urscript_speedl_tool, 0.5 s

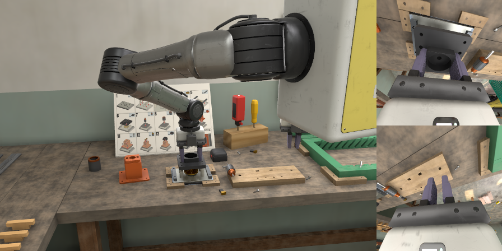R 358 445 1081, 0 100 0, 98 0 -18, 15. L -3 480 1071, 0 100 0, 99 0 10, 50. Base. Camera 564, -1 32 95, 100 2 0

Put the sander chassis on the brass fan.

speedl(in_tool([0.000, 0.000, 0.000, 0.00, 0.00, 0.00]), a=5) # right
rq_move(214) # right
speedl(in_tool([0.002, 0.002, 0.011, 0.01, 0.01, 0.00]), a=5) # left
rq_move(145) # left
set_base([0.000, 0.000, 0.000])
